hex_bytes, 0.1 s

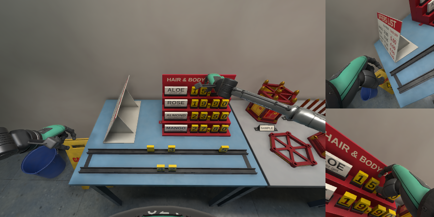R 238 438 572, 2 91 41, 9 -41 91, 6, tips 14 38 124, 21 81 125, 5 36 72, -10 40 66, -22 39 59. L -378 482 263, 0 100 0, 0 0 -100, 5, tips 15 -39 124, 21 -82 125, 6 -37 72, -10 -40 66, -22 -39 60. Base. Head 0 46. Camera 669, 0 72 69, 100 0 0

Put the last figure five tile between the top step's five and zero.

7C17547E0800800800F1E800800800800800800800800800800800800800800800800800800800800800F2E800800800800800800800800800800800800800800800800800800800800
